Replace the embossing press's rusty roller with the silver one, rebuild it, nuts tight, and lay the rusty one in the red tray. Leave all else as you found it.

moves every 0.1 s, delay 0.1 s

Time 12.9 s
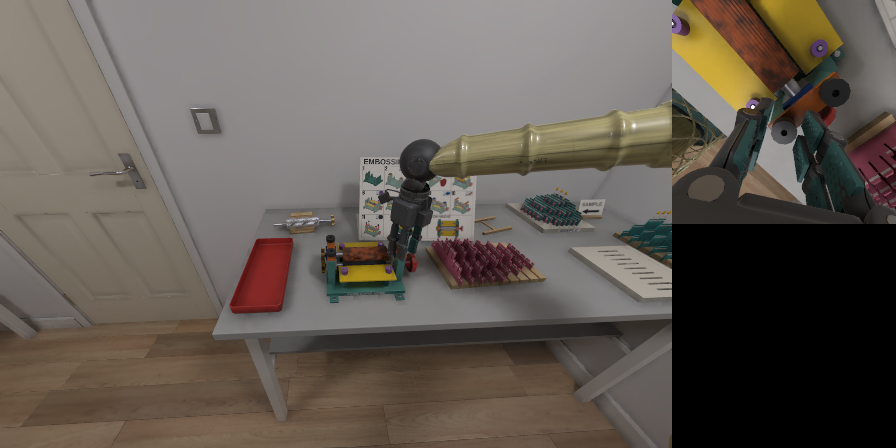C533 R543596364500600500586500551034e641510300

R499500500500554500500
R499499500500554500500
R500499499500554500500
R500499499500555500500
R499499500500554500500
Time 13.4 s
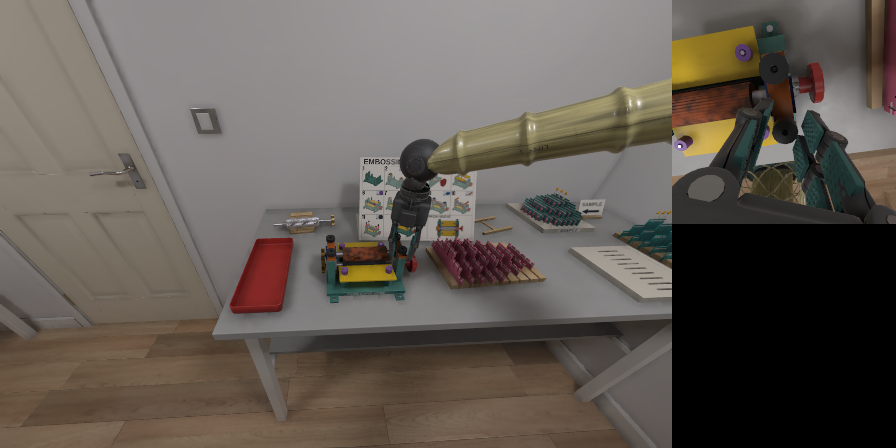C533 R543596364500600500588500452034e632496295

R499499500500554500500
R499500500500544500466
R500500500500504500500
R500500500500464500500
R501500501500448500500
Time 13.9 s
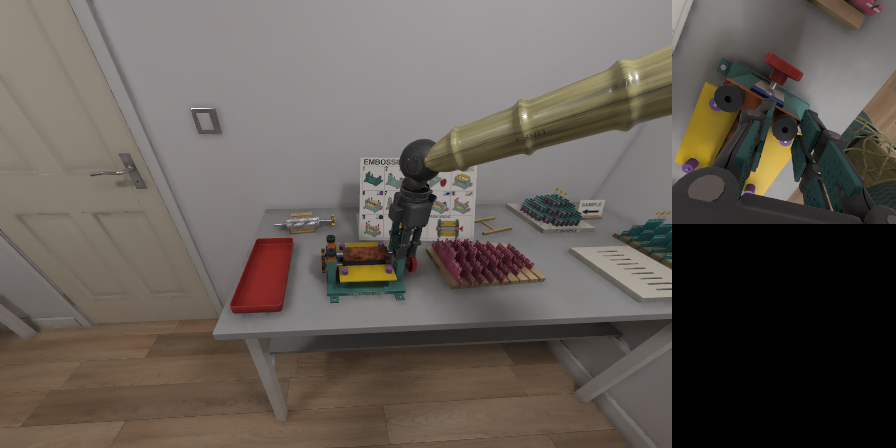C533 R543596364500600500536500407023e623486291

R501500501500445500500
R501500502500444500500
R500500502501443500500
R500500502501445500500
R500500502501444500500
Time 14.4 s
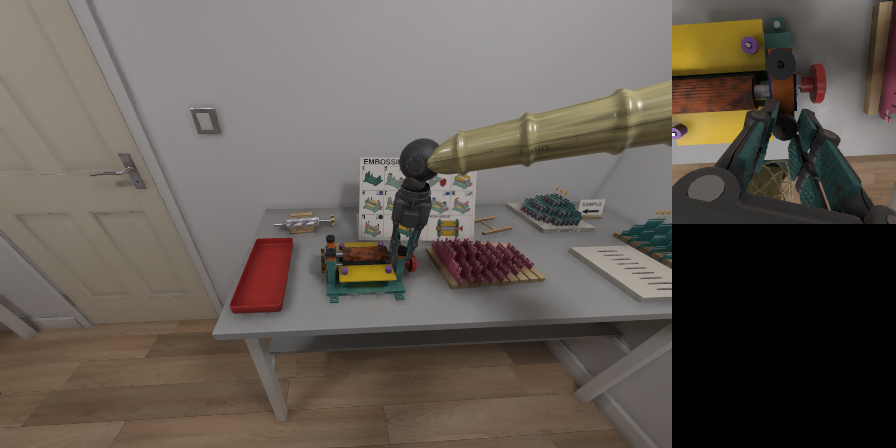C533 R543596364500600499600500492023e637503298

R499500503501446501500
R499500503501446501500e514525510
R499500502501447501500
R498500502500447501500
R498500502500446501500
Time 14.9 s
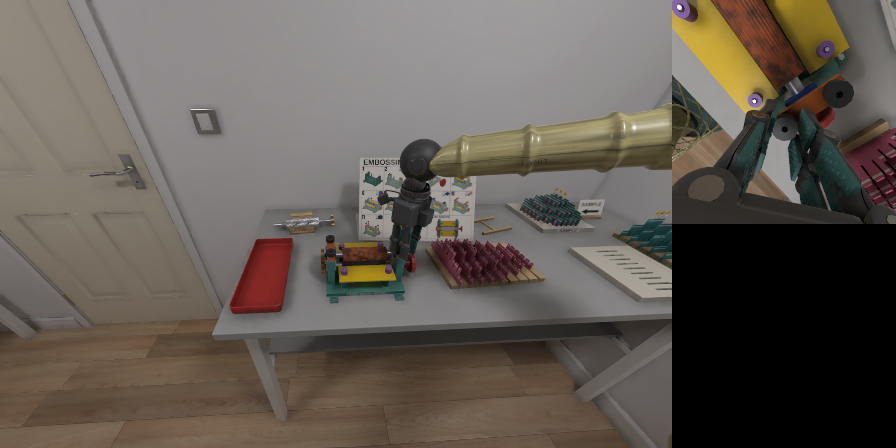C533 R543596364501600499560500580023e643515302

R498500502500447501500
R497500501500447501500
R497500501500447501500
R497500500500447501500
R497500500500447501500e507520506
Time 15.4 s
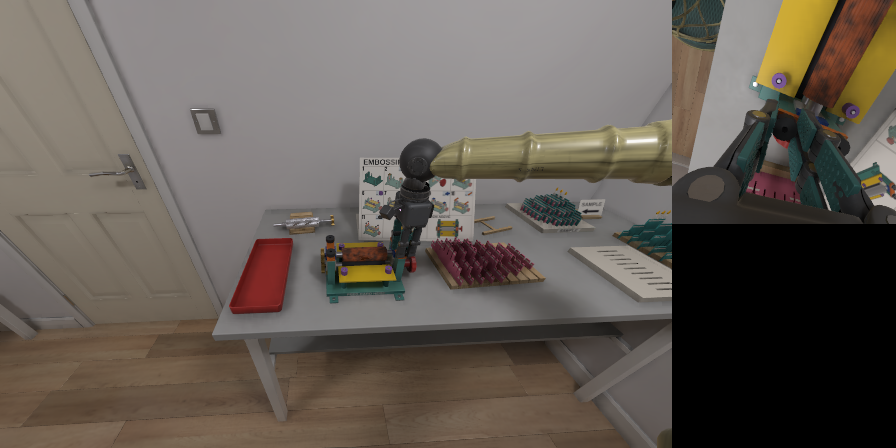C533 R543596364501600500475501597023e646521305

R498500499500447501500
R498500499500446501500
R498500499500446501500
R498500499500447500500
R499500498499447500500
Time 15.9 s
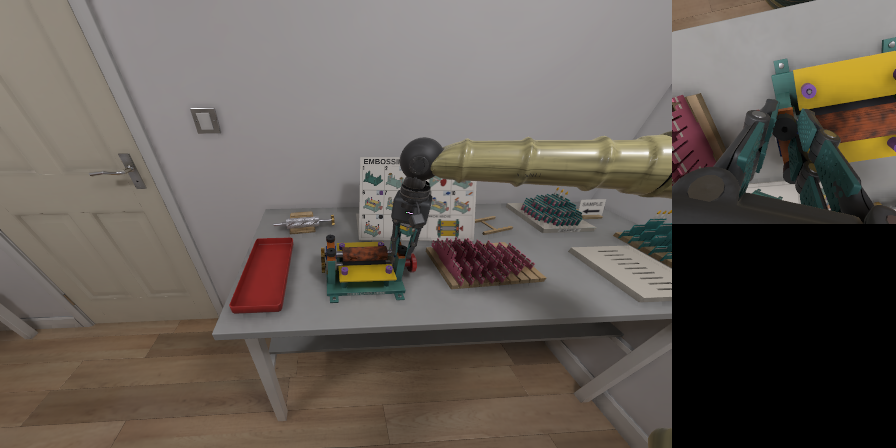C533 R543595365500600500405500531023e648529308

R499500498499447500500
R500500498500448500500
R500500498500447500500
R501500498500453500500e504514504
R501500499500473500500
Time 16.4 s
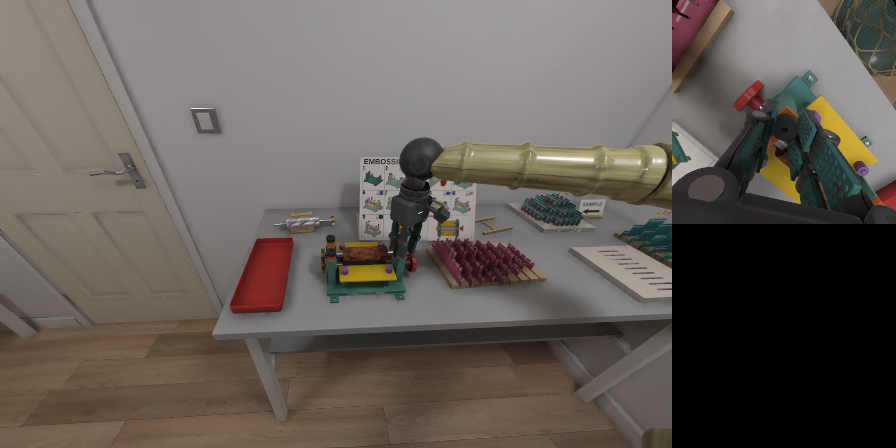C533 R542595365500600500428500431023e650537310

hold
hold
R501500499500501500511
R502500499500505500500
R501500499499523500500
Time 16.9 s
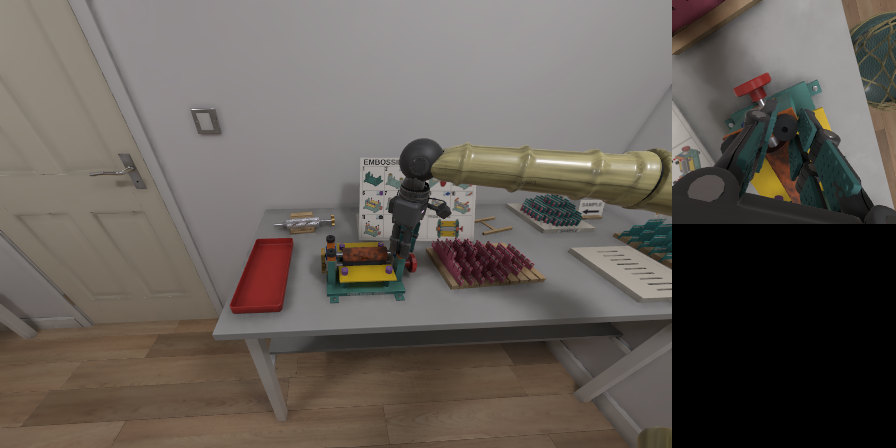C533 R542596365500600500438500421026e650538311

R499500500499542500500
R499499500500550499500
R500499500500551500500
R500500500500551500500
R500500500500551500500
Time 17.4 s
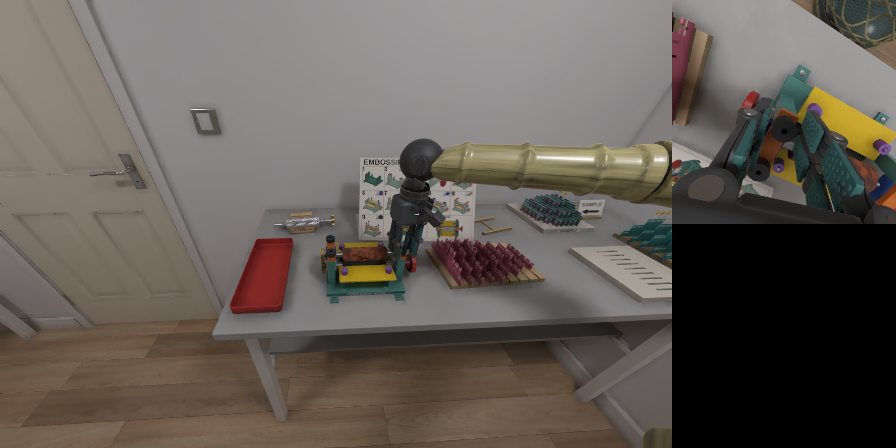C533 R543596365500600500400500493034e649532309

R499499500500552500500
R499499499500552500500e497490496
R499500500500552500500
R500500500500551500500
R500499500500551500500
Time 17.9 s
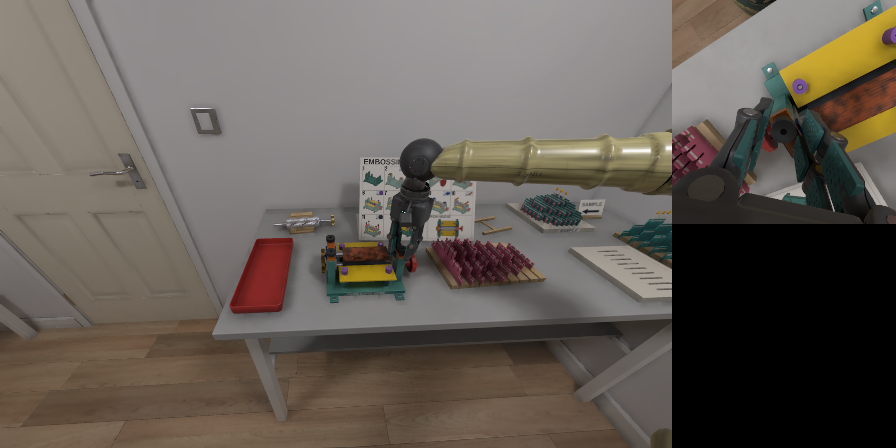C533 R543596365500600500432500574034e647526307

R499499499500552500500
R499500500499552500500
R499500500500552500500
R500499500500552500500e495486494
R500499499500552500500
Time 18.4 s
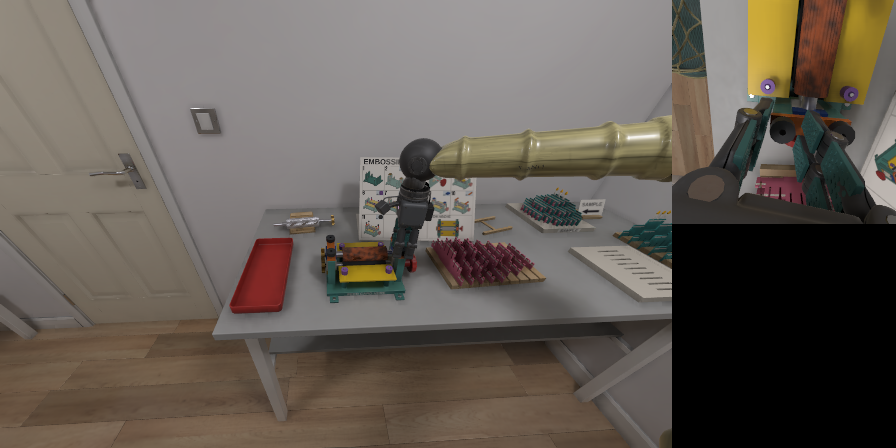C533 R543596365500600500524500597034e644517303

R499500500500551500500
R499500500500551500500
R499499500500552500500
R500499500500553500500
R500499499500554500500
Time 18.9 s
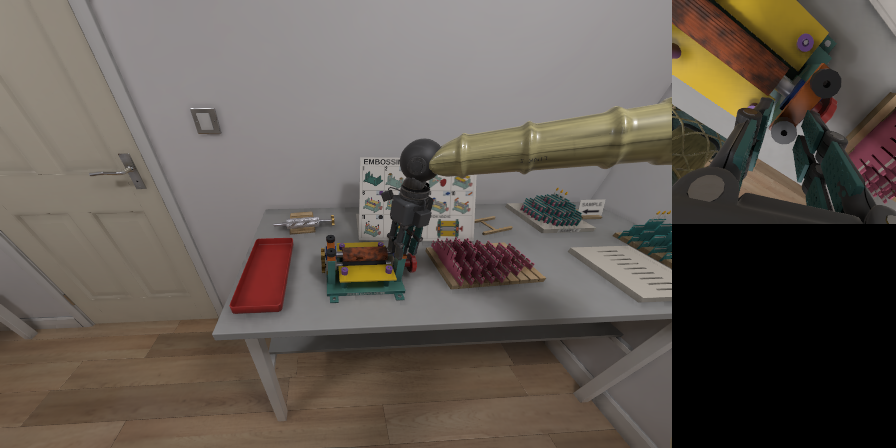C533 R543596365500600500594500533034e640508300

R499499499500555500500
R499499500500555500500e483477492
R499500500500554500500
R500500500499554500500
R500499500499554500500
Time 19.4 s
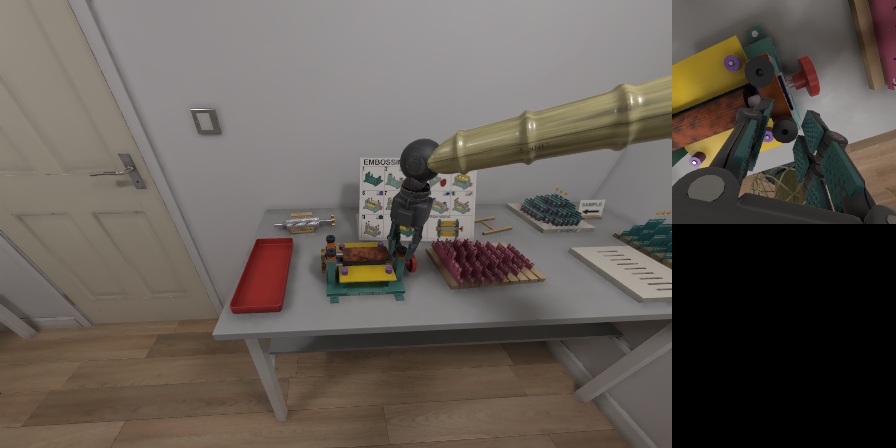C533 R543596364500600500568500427034e628492293

R499499500500544499466
R499500500500503499500
R500500500500464500500
R500500501500447501500
R499500500501444500500
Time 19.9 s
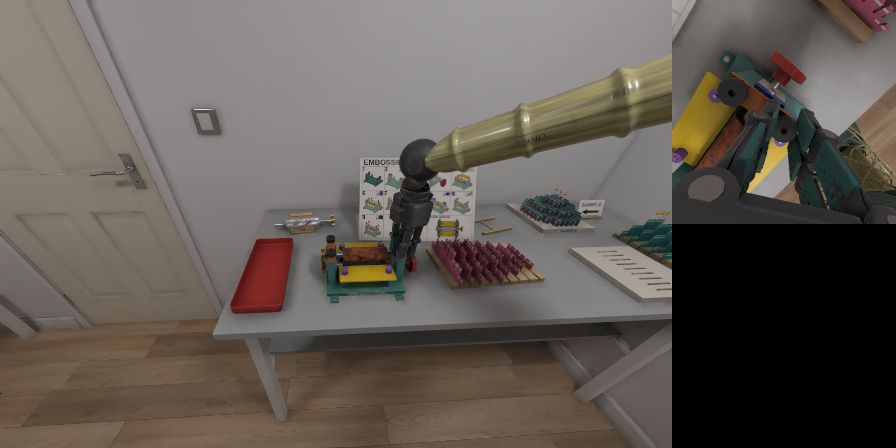C533 R543596364500600499551499414021e626490293

R499500500501444500500
R499500500500444501500
R499500501500443501500
R499500501500444501500
R499500501500445501500
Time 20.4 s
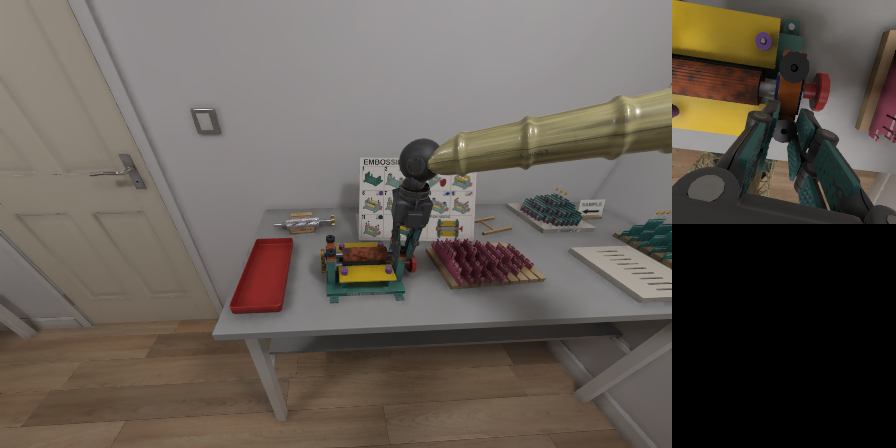C533 R543596364501600500600499502021e637504298

R499500500500446501500
R499500500500447501500
R499500500500447500500e511523508
R499500500500447500500
R499500500500447501500
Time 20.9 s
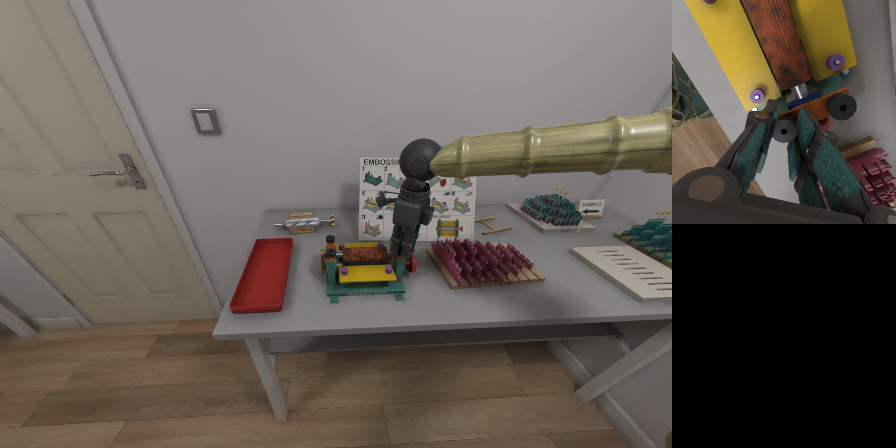C533 R543596364500600500551500586021e643515303

R499500500500447500500
R499500500500447500500
R499500500500447500500
R499500500500447500500
R499500500500448500500
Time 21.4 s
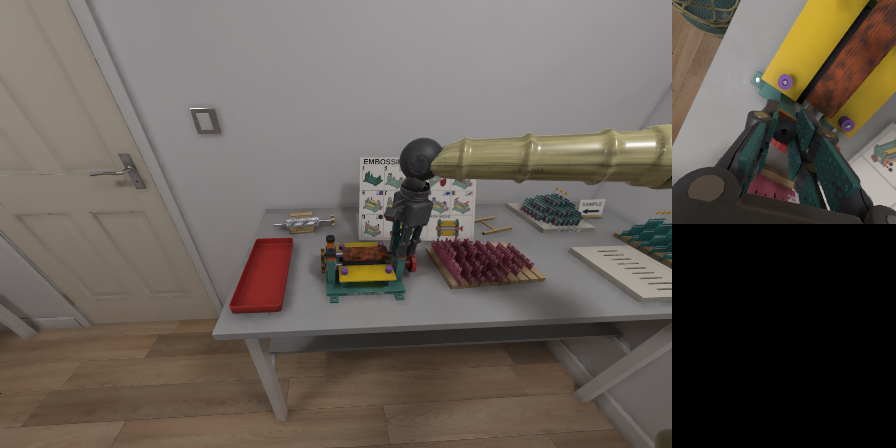C533 R543595364500600500455500589021e647524306

R500500500500448500500
R500500500500447500500e505517506
R500500500500447500500
R500500500500448500500
R500500500500448500500
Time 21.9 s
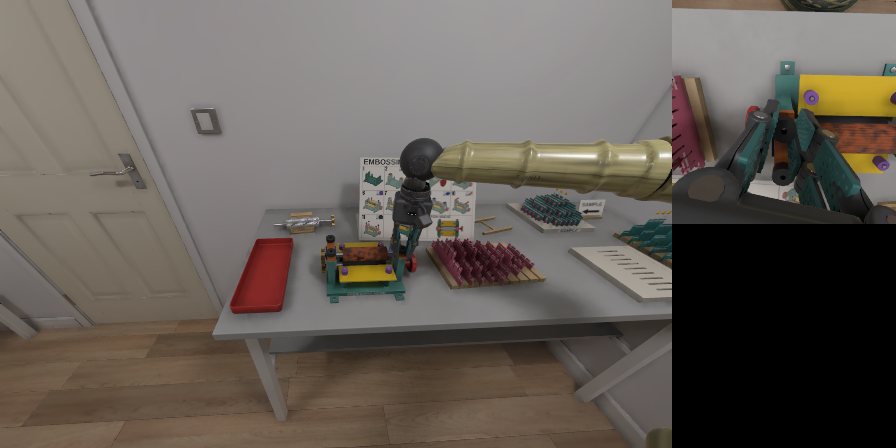C533 R543596364500600500401500511021e649532308

R500500500500447500500
R500500500500448500500
R500500500500454500500
R500500500500474500500
hold
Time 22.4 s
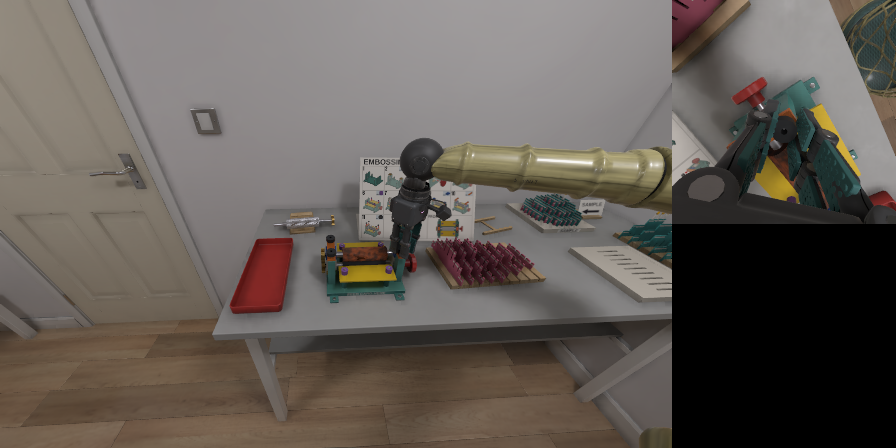C533 R543596364500600500437500422021e650537311

hold
R500500500500501500513
R500500500500505500500
R500500500500524500500e499498499
R499499500500543500500
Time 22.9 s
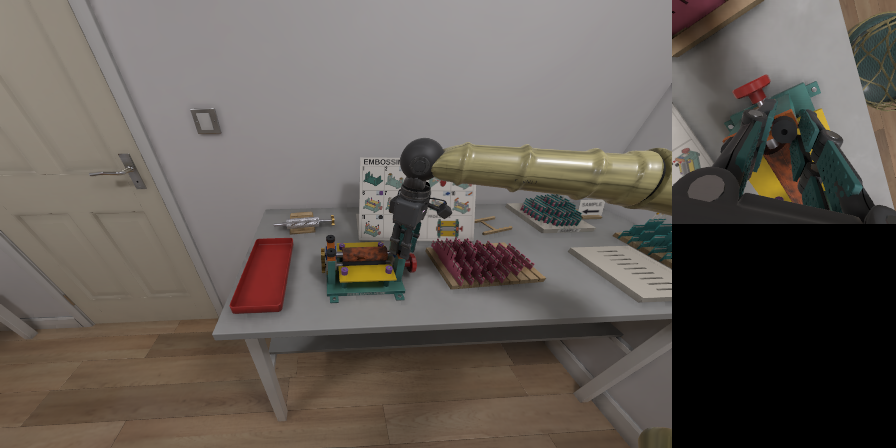C533 R543596364500600499437499422034e650537310

R499499500500550500500
R499500500500551500500
R500500500500552500500
R500500500500552500500
R499499499500552500500e497490497
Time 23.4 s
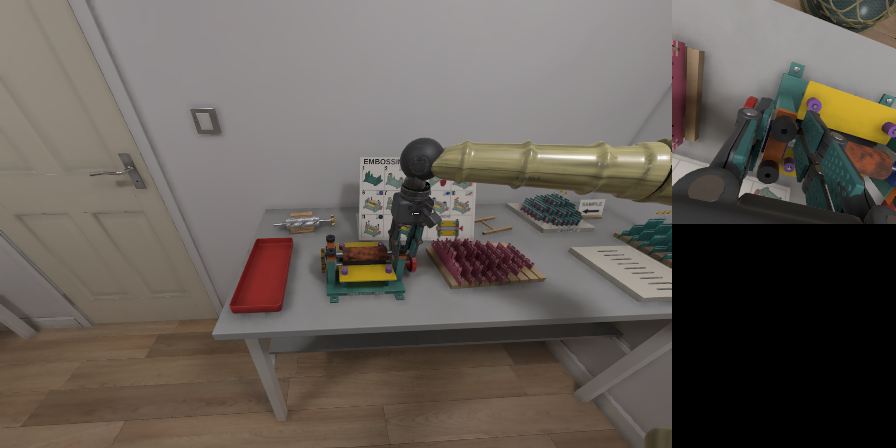C533 R543595365500600500401500512034e649530308

R499499499499552500500
R500500500499552500500
R500500500500552500500
R499499500500552500500
R499499500500552500500
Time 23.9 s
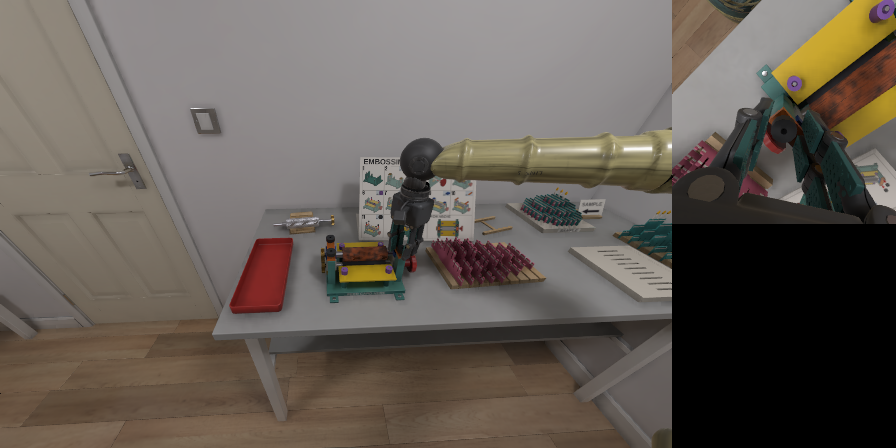C533 R543596364500600500448500585034e647525306

R499500500500552500500
R500499500500552500500e495487495
R500499500500552500500
R500500499500552500500
R499500499500551500500
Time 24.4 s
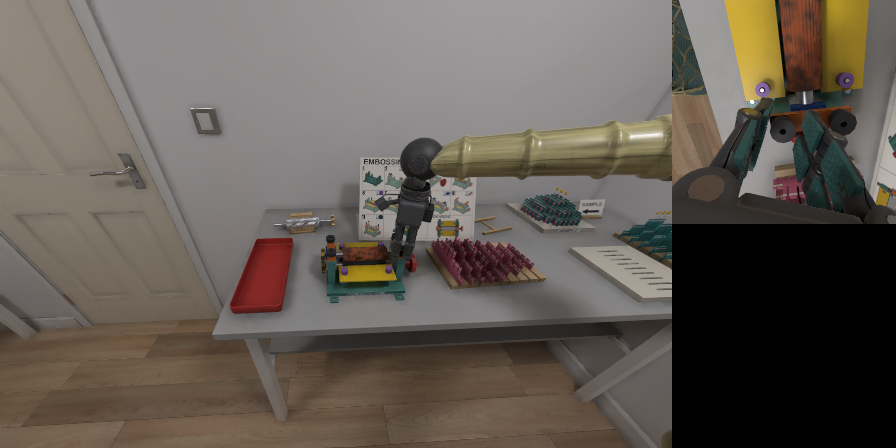C533 R543596365500600500543500590034e644517303

R499499500500552500500
R499499500500552500500
R499499500500553500500
R499499500500554500500
R499500500500554500500
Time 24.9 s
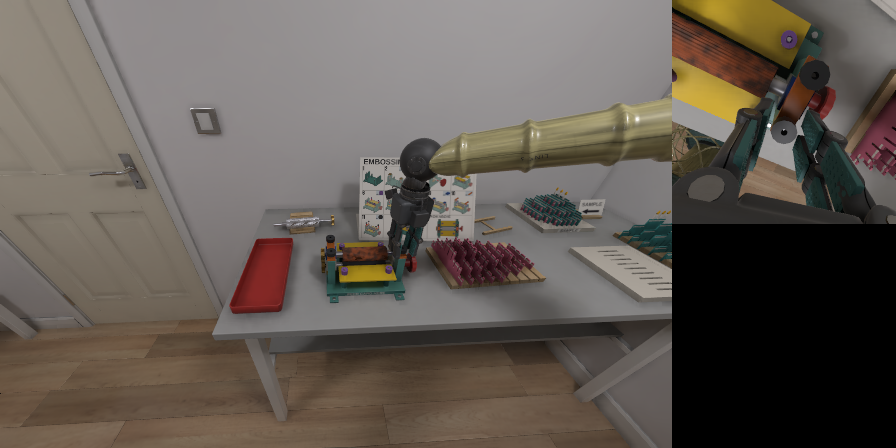C533 R543596364500600500599500513034e639506299

R500500500500554500500e485479492
R500499500500554500500
R499499499500554500500
R499499499500555500500
R499499500500544500466
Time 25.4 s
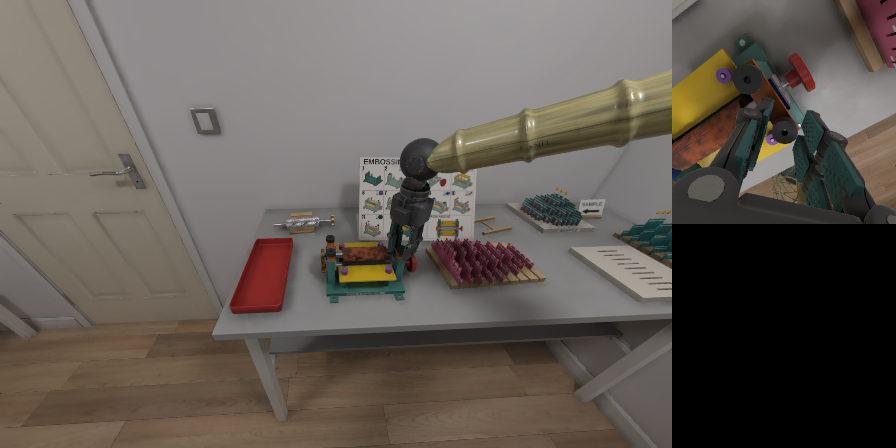C533 R543596364500600500552500415034e626490292

R500500500500503500500
R500500500500464500500
R501501501500448500500
R499501500500445500500
R499501501500444500500
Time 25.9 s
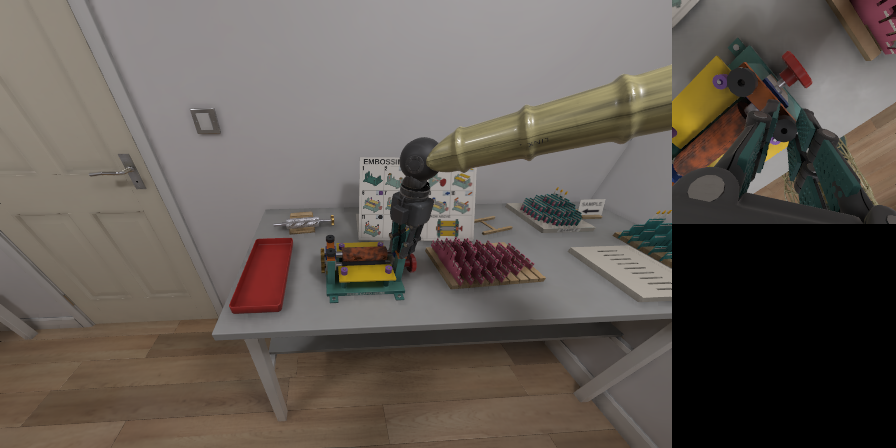C533 R543595364500600500576500435021e632497295

R499501501500444500500
R499501501500444500500
R499501501500445501500
R499501501500446501500
R499501501501446500500
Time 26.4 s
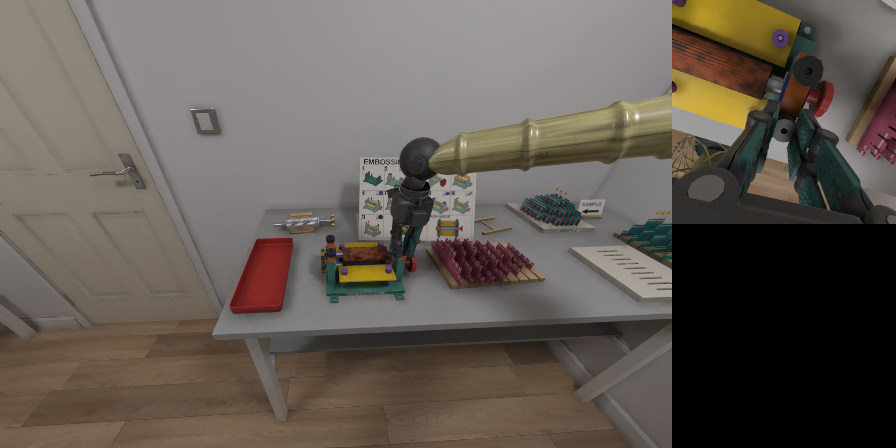C533 R543595364500600499598500522021e639507300

R499501501501447501500
R499501501500447501500
R499501501500448500500e510521508
R499501500500447500500
R499501500500447501500
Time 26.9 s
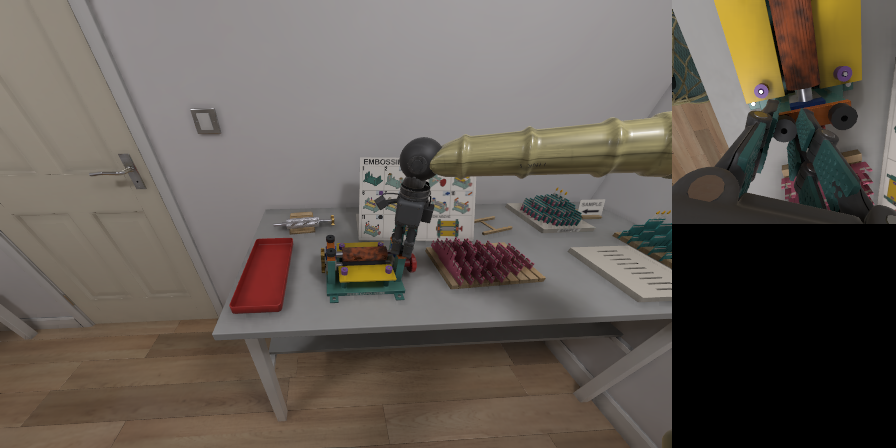C533 R543595364501600500534500594021e645518304

R499500500500447501500
R499500500500446500500
R499501500500447500500
R499501500500447500500
R499501500500447500500
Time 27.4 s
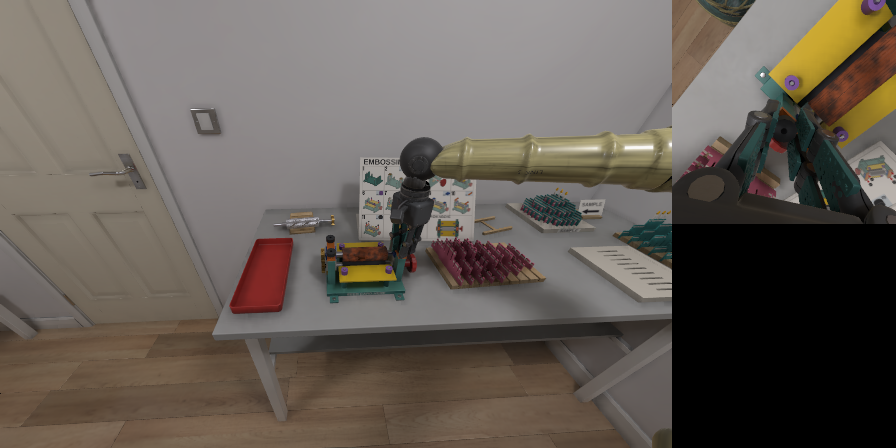C533 R543595364500600500439500579021e647526307

R499500500500447500500e505516505
R500500500500447500500
R500500500500447500500
R500501500500448500500
R500501500500448500500
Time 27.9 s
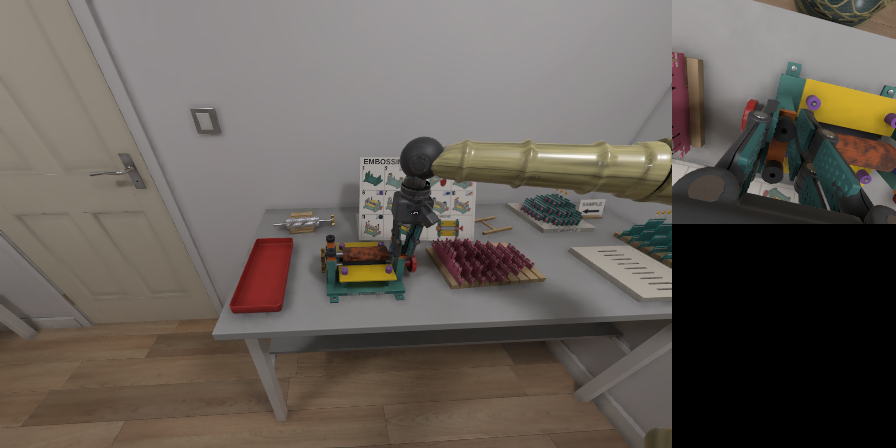C533 R543595364500600500400500491021e649533309

R500501500500447500500
R500501500500454500500
R500501500500475500500
R500501500500493500500
hold
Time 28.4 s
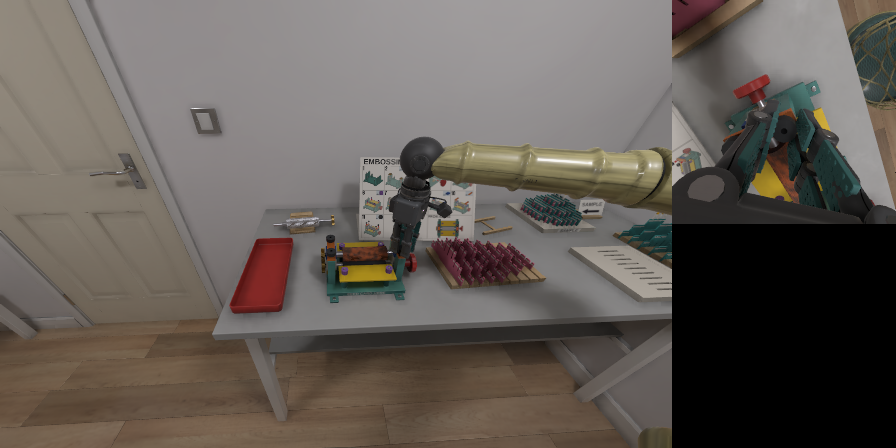C533 R543595364500600499439500421021e650537311

hold
R500501500500501500513
R500501500500506500500
R500500500500524500500e500498499
R500499500500542500500
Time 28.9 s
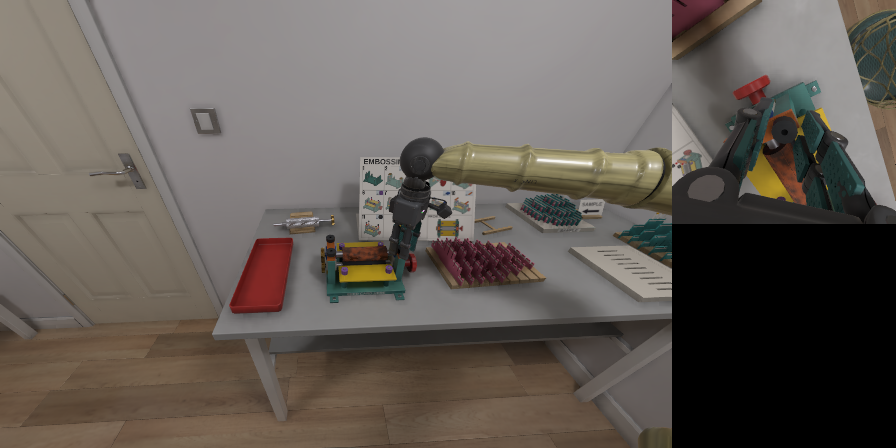C533 R543595364500600500427500431034e650537310

R499499500500550500500
R499500500500552500500
R499500500500552500500
R500499499500552500500e498492497
R500499499500552500500
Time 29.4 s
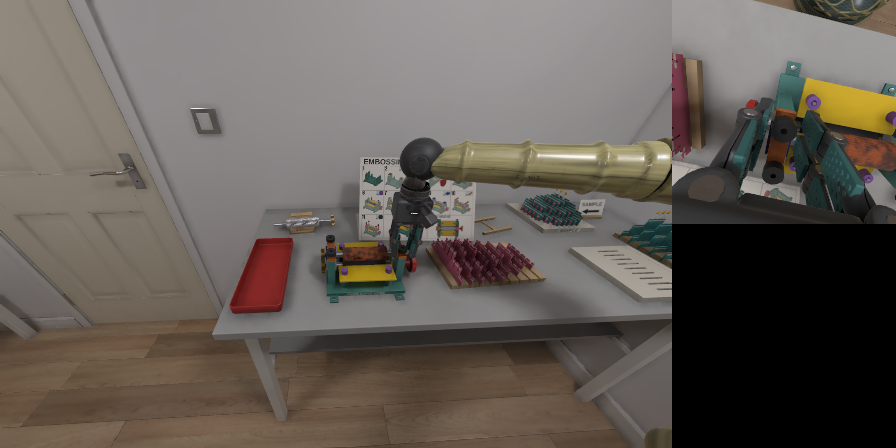C533 R543595365500600500401500512034e649532309

R500500500499552500500
R499500500499552500500
R499499500500552500500
R499499500500552500500
R500500500500551500500
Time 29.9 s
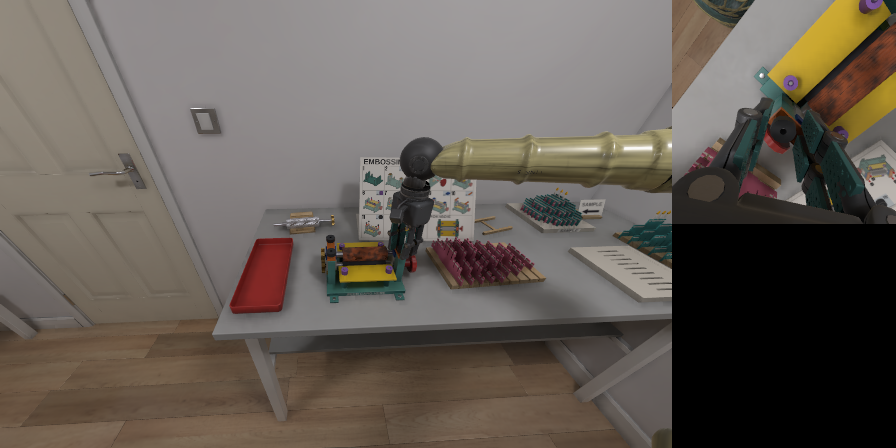C533 R543595365500600499457500590034e647526306

R500500500500551500500
R499499499500552500500
R499499499500552500500
R499500500500552500500e494486495
R500500500500552500500
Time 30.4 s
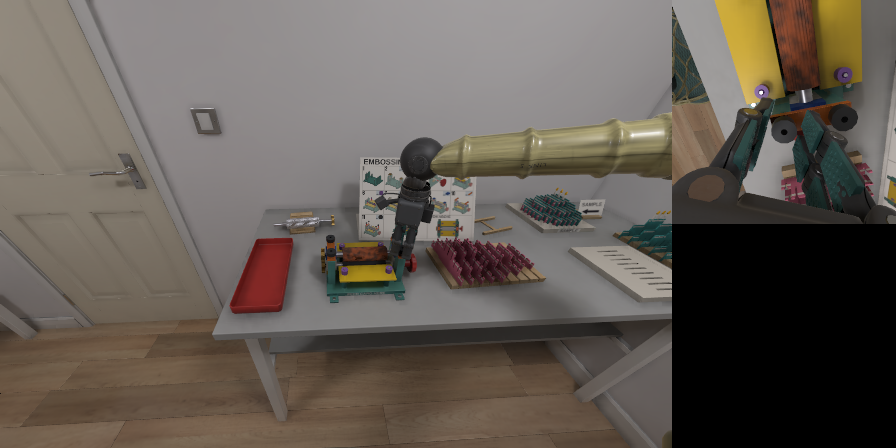C533 R543595364500600500551500586034e644517303

R500500500500552500500
R499499500500552500500
R499499500499553500500
R500499500500554500500
R500499500500554499500
